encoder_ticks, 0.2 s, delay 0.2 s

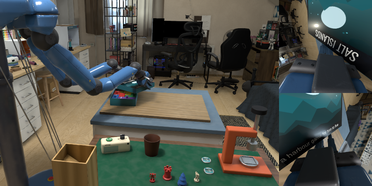R joints -12 35 73 5 -63 -98, 767 -47 105, 67 22 -71, 67 24 70, 18. L joints -15 24 89 -24 -75 -58, 701 144 99, 67 23 -71, -67 -23 -71, 3. Torso joints 617. Base. Camera -128 -1313 592, 51 79 -33, 84 -54 2
1906,2444,2874,2102,1332,939,18,1881,2322,3064,1773,1196,1384,3,617,0,0,2048

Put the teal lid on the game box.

1948,2401,2946,2272,1261,717,18,1764,2262,3157,1617,1030,1601,7,617,0,0,2048
